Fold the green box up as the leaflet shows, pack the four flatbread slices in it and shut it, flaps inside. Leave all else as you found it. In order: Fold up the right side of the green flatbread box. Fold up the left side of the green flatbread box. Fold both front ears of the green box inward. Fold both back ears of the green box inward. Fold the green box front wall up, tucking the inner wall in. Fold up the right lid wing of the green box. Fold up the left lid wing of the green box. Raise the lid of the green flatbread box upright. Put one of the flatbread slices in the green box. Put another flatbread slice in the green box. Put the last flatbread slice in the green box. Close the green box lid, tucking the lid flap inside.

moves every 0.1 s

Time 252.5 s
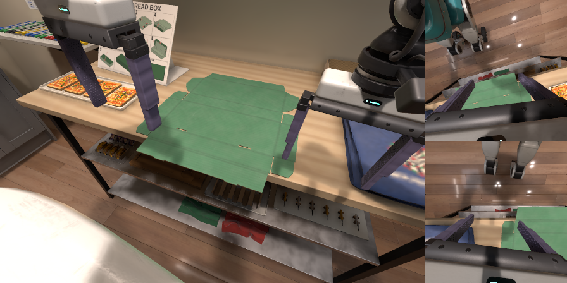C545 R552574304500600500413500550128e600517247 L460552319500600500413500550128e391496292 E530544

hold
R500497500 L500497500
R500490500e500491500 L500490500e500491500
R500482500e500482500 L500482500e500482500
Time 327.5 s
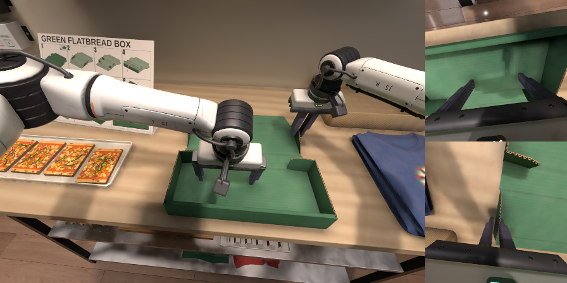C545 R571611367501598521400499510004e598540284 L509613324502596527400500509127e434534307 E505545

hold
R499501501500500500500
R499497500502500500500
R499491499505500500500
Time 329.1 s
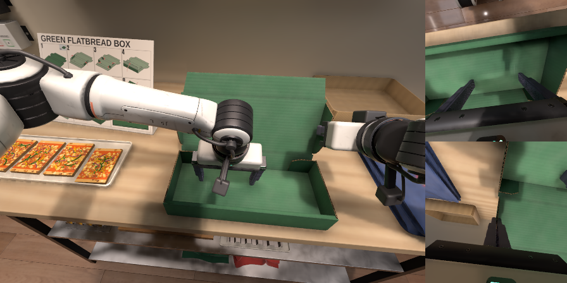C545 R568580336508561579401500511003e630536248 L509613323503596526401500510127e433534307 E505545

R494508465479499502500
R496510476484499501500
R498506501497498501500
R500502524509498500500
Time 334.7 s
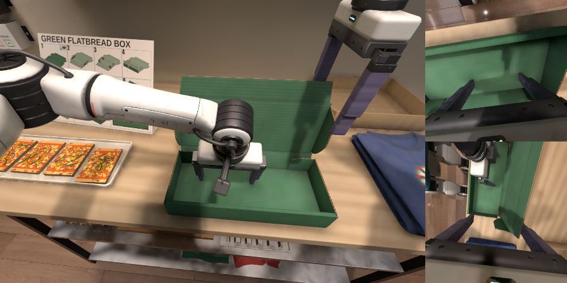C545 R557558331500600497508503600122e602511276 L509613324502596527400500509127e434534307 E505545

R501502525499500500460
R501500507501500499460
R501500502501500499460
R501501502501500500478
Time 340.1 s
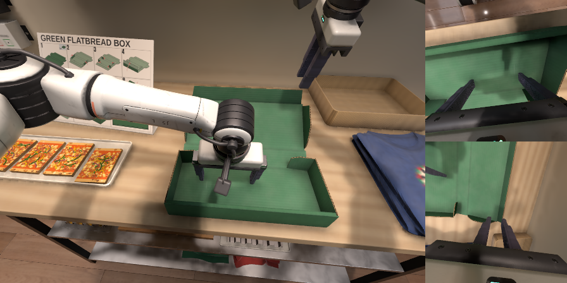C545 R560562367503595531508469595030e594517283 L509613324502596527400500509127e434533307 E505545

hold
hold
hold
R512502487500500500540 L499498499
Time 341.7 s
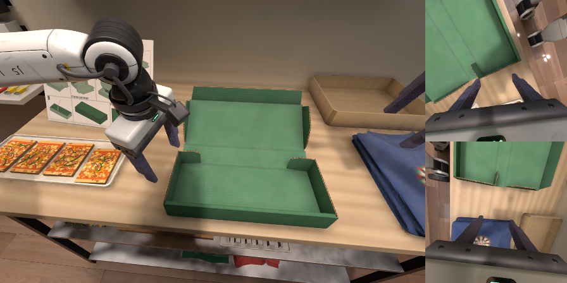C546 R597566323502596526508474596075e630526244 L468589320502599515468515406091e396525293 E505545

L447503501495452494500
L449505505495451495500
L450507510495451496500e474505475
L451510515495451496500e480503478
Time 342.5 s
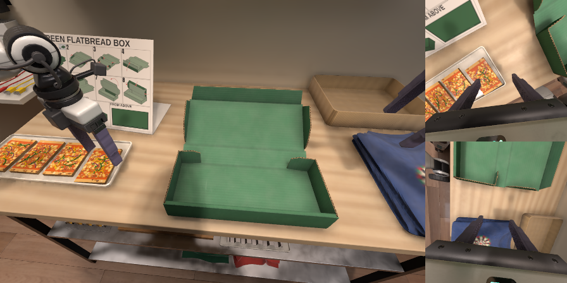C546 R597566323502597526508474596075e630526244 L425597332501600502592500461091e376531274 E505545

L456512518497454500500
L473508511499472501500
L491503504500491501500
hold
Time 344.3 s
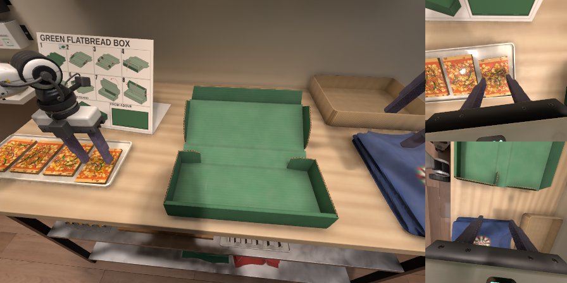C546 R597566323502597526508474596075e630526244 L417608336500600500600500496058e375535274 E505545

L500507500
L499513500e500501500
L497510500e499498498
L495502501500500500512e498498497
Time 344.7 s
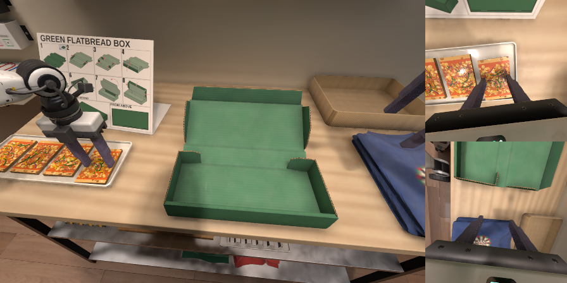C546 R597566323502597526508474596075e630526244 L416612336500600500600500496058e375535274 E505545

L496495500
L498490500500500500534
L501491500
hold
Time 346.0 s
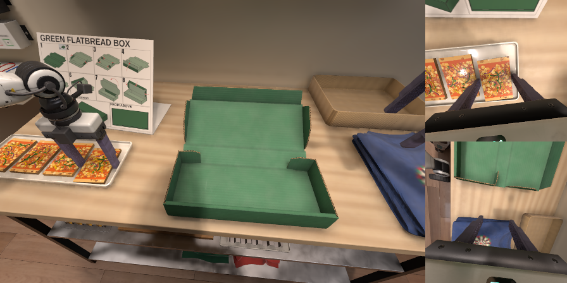C546 R597566323502597526508474596075e630526244 L415613336500600500600500496092e375536274 E505545

L499503500500500500460
hold
L500502500500500500461
L500501500500500500500
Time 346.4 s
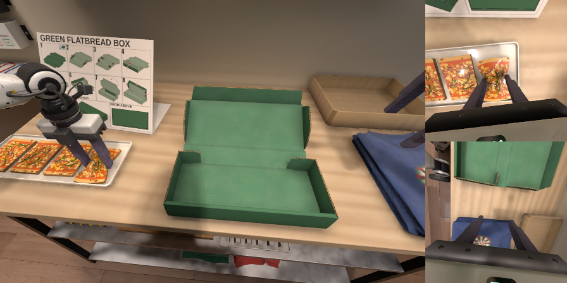C546 R597566323502597526508474596075e630526244 L415613336500600500600500496045e375536274 E505545

hold
hold
L499501499
hold
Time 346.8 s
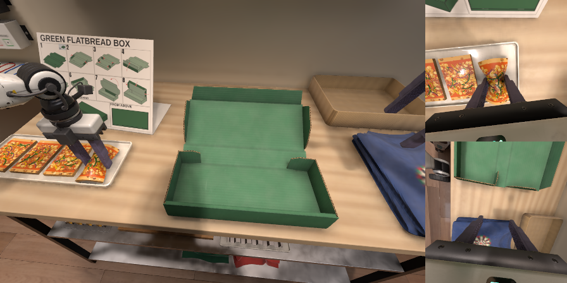C546 R597566323502597526508474596075e630526244 L415613336500600500600500496045e375536273 E505545

hold
L500501500
hold
hold
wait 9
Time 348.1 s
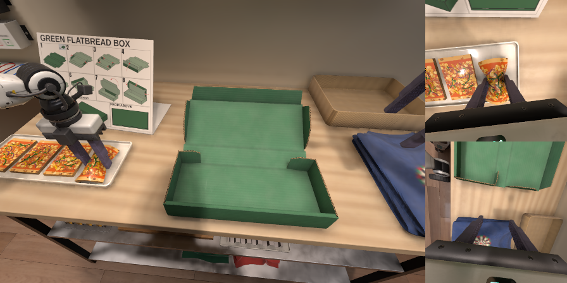C546 R597566323502597526508474596075e630526244 L415613336500600500600500496045e375536273 E505545

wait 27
L500500500
L500495500
L500486500
L501466500500500499500
L505449498500500498500
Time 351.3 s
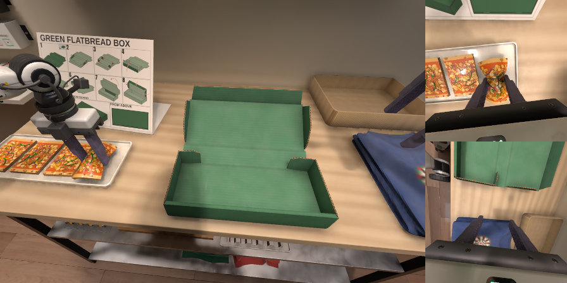C546 R597566323502597526508474596075e630526244 L415606336501600500600499496045e374534273 E505545

L522450491500501498500
L541462483500501498500
L555480477499501498500e510488512
L561493475499500497500
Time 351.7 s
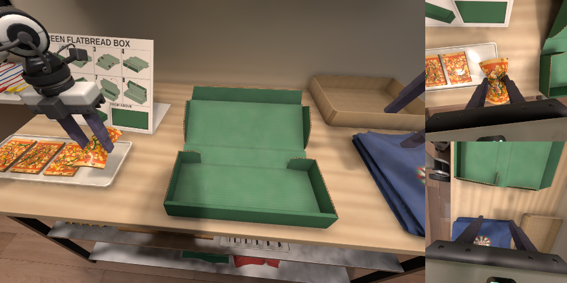C546 R597566323502597526508474596075e630526244 L431590329504600500600496494045e376529275 E505545

L564499476499500497500
L565500478499501497500
L567500483499501497500
L568500488499500497500e538492532
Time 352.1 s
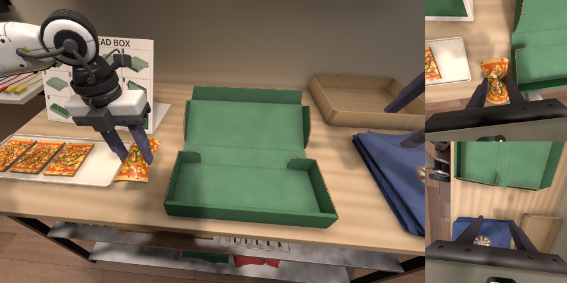C546 R597566323503597526508474596075e630526244 L459589320507600500600493494045e387526286 E505545

L568499492500500497500e543491531
L568498494500501497500e547493529
L568499495500501496500e551496526
L568499496
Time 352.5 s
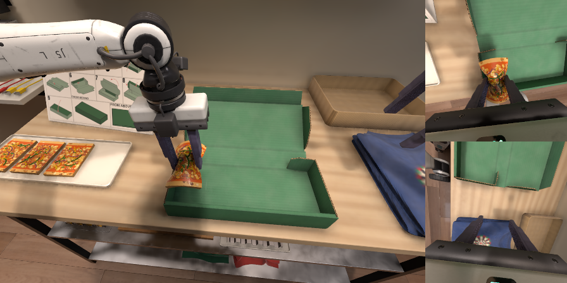C546 R597566323503597526508474596075e630526244 L485589317510600499599490493045e408523299 E505545

L568499496500500497500
L569498496500501496500
L569498496500501496500
L568499496501500497500
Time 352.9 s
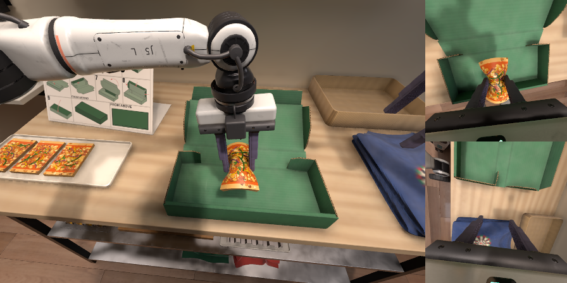C546 R597566323503597526508474596075e630526244 L518588314514599498599486492045e434523305 E505545

L568499496501500497500
L567499496501501496500
L559504497501501496500
L547509498501500496500
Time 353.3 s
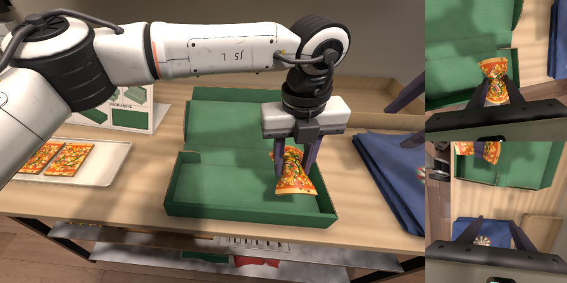C546 R597566323503597526508474596075e630526244 L546589311518598498598482491045e460525302 E505545

L527507500
hold
hold
L499500502
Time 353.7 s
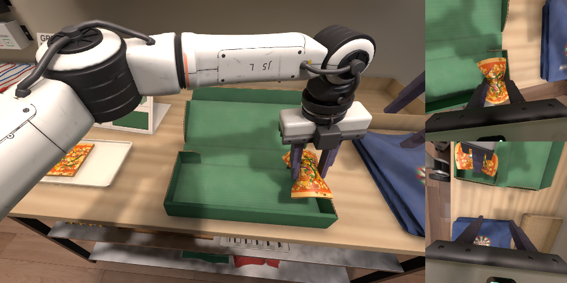C546 R597566323503597526508474596075e630526244 L553591311520598498598480492045e466526301 E505545

hold
hold
hold
L499513501
L499527501
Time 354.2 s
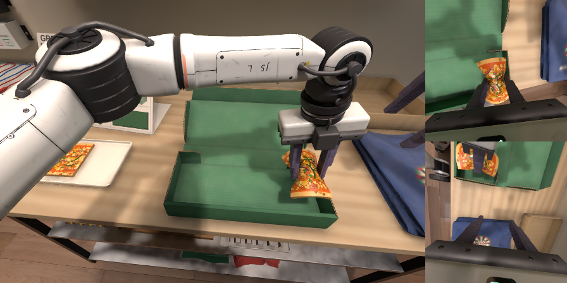C546 R597566323502597526508474596075e630526244 L553593311520598499598480492045e465527301 E505545

L499536501500501500500
L499538501
L499533500
L500525500500500500539
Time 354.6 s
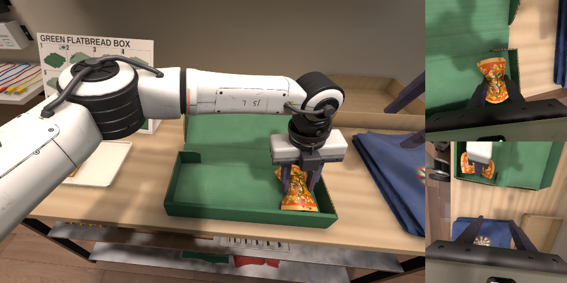C546 R597566323502597526508474596075e630526244 L553608312520598498598480491045e465535301 E505545

L500513500
L500504500
L500500500
hold
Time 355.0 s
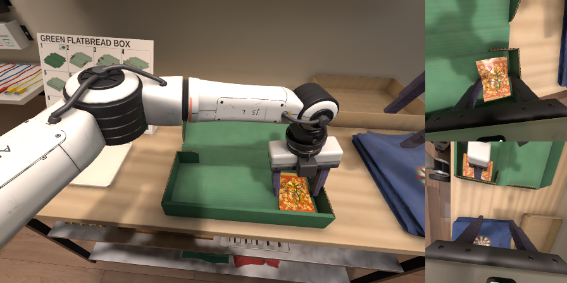C546 R597566323502597526508474596075e630526244 L553611312519598498598480491082e466537302 E505545

hold
L501500500
L501491500
L500479500
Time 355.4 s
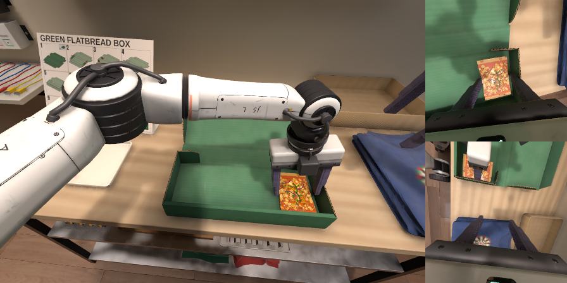C546 R597566323502597526508474596075e630526244 L553609311519598498598480491084e466536301 E505545

L498459500
L492445501
L471452502
L447470504
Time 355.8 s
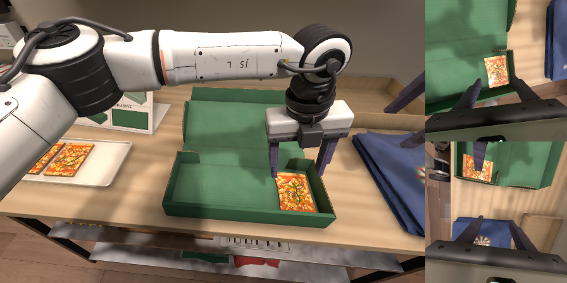C546 R597566323502597526508474596075e630526244 L544589312520598499598480491084e459526303 E505545

L432487506
L428498505499500501508
L427503505499500502500
L427504505499500503500
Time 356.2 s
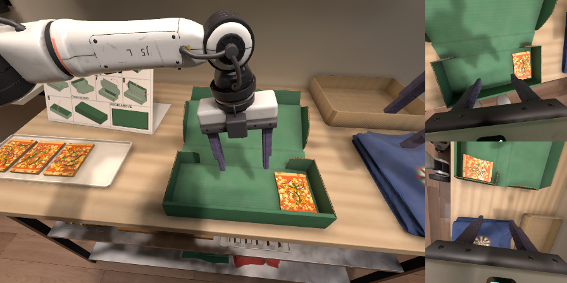C546 R597566323502597526508474596075e630526244 L513587315519598499598481491084e430524305 E505545

L426504505499500504500e439500486
L426504505499500504500e442500481
L427504505499500504500
L426504505499500504500
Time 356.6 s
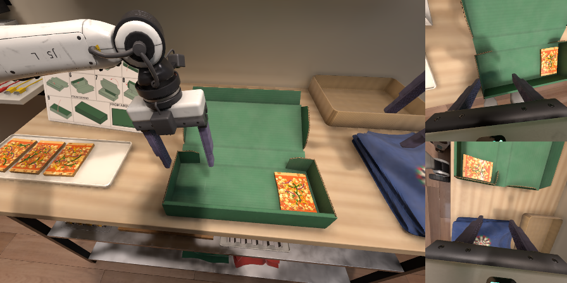C546 R597566323502597526508474596075e630526244 L482588318515599499598485491092e403525297 E505545

L426504506500500504500
L427504507500500504500
L427504511499500505500
L427503515499499505500e469503468
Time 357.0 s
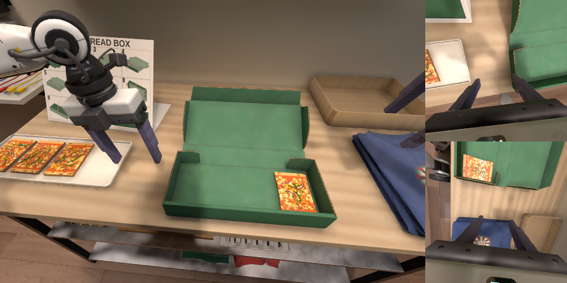C546 R597566323502597526508474596075e630526244 L451589322510599499599490491092e383528283 E505545

L429502520500499504500
L430501523500500504500
L430502524500500504500
L430502524500500504500
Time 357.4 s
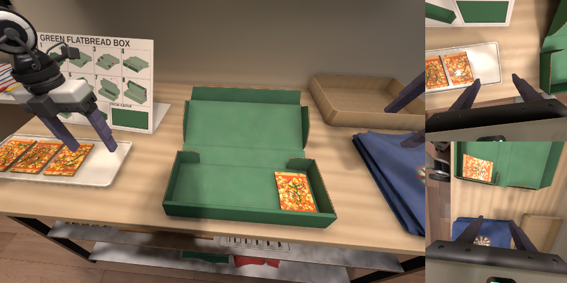C546 R597566323502597526508474596075e630526244 L421589332506600500599494492092e374530272 E505545

L430501524500500504500
L433505524500499504500
L444521520500499504500e499502498
L457534516501500504500
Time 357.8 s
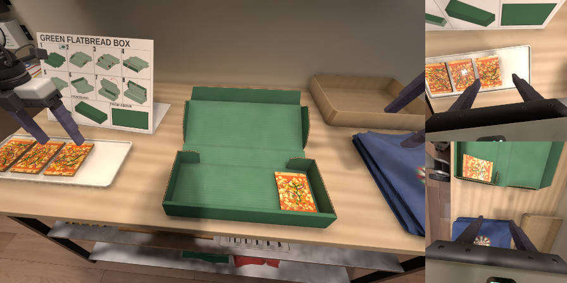C546 R597566323502597526508474596075e630526244 L395595341502600499600498493092e372531270 E505545

L476526509
L491511503
hold
hold
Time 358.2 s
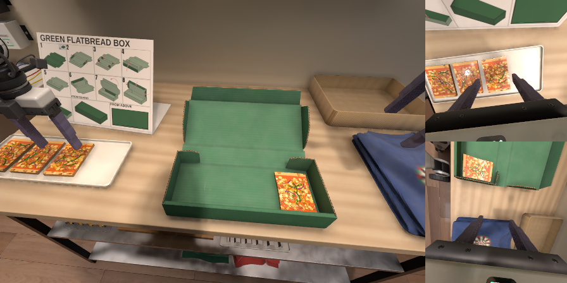C546 R597566323502597526508474596075e630526244 L391599343501600500600499492092e372533270 E505545

L502509499
L503518498500499501500
L502525499
L500527500500499500500
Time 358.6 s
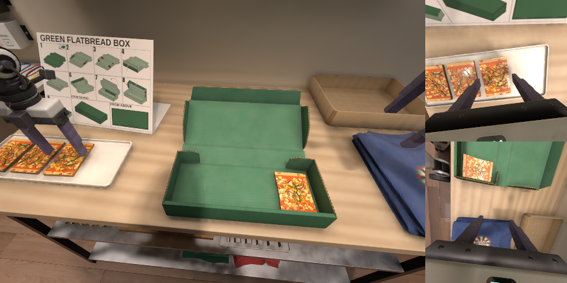C546 R597566323502597526508474596075e630526244 L391608342500600500600500493092e372535270 E505545

L500523500500499500500
L500517500500499500460
L500509500500499500460
L500503500501499500460
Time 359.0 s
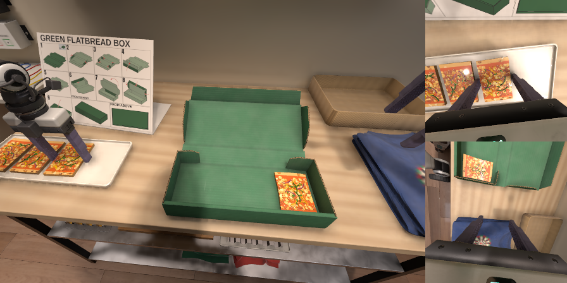C546 R597566323502597526508474596075e630526244 L391613342500600500600500495092e372537270 E505545

hold
L500502500500500500500
hold
hold
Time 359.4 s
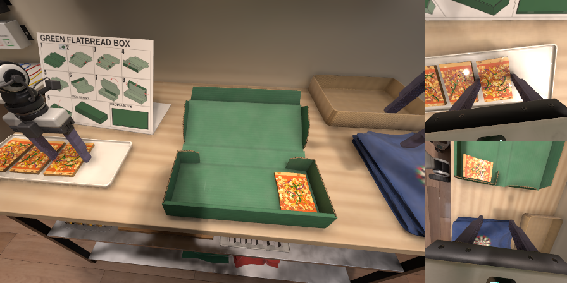C546 R597566323502597526508474596075e630526244 L391613342500600501600500495078e372537270 E505545

L500502500500500500460
L499502500499500500490
L500502500499500500490
L500502500500500500490
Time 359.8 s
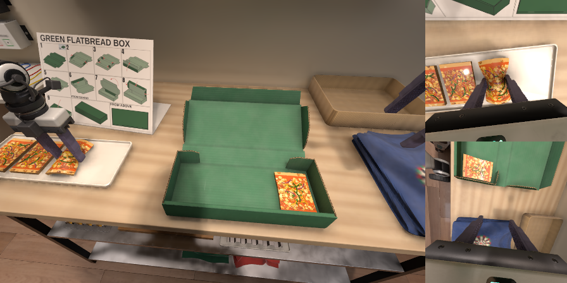C546 R597566323502597526508474596075e630526244 L391613342500600500600500495056e372537270 E505545

L500502500500500500490
L499502499500500500490
L500502499500500500490
hold
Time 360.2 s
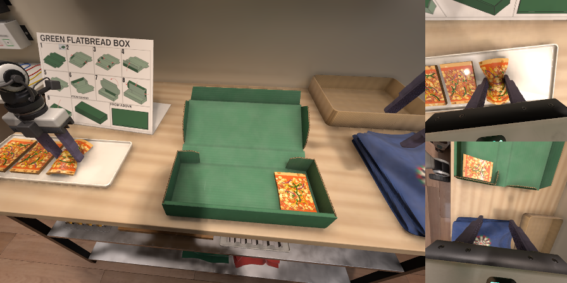C546 R597566323502597526508474596075e630526244 L391613342500600500600500495048e372537270 E505545

hold
L500502500500500500497
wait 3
L500501500
L500496500
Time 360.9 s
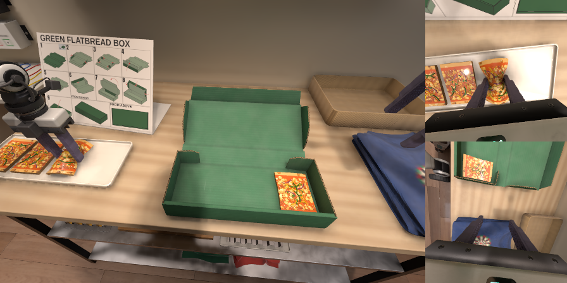C546 R597566323502597526508474596075e630526244 L391613342500600500600500495045e372537270 E505545

L500487500
L501468501
L504452499
L518451494
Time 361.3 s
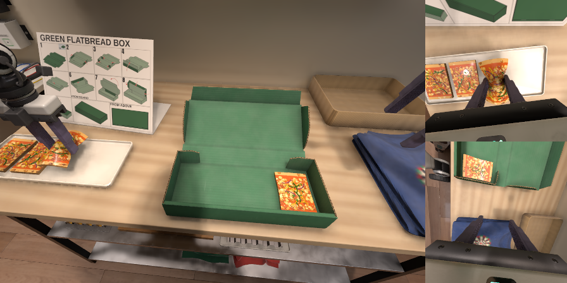C546 R597566323502597526508474596075e630526244 L392601342500600500600500495045e372534269 E505545

L535461488500501500500
L549477483e503491504
L556491479e505492507
L559499478
